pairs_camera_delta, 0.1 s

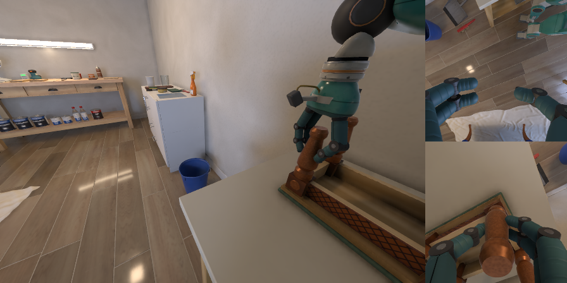R 224 21 321, 1 88 47, -7 -47 88, 26, tips 0 -22 145, 12 21 146, -12 21 146. L -302 -109 126, 0 88 47, 4 47 -88, 48, tips 0 33 130, 12 -32 131, -12 -32 130. Base. Head 0 28. Camera 1068, 0 -88 -47

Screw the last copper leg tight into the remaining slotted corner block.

R: position x=+0 y=+1 z=+3 rotation rx=-0.1 ry=+18.7 rz=+9.9 grip=-14 thumb thumb_x=+0 thumb_y=+31 thumb_z=-16 index index_x=+0 index_y=-25 index_z=-11 middle middle_x=+0 middle_y=-25 middle_z=-11 | L: position x=+0 y=+0 z=+1 rotation rx=-0.1 ry=+0.0 rz=+0.0 thumb thumb_x=+0 thumb_y=+0 thumb_z=+0 index index_x=+0 index_y=+0 index_z=+0 middle middle_x=+0 middle_y=+0 middle_z=+1 | base forward=+0 left=+0 turn_left=+0.0
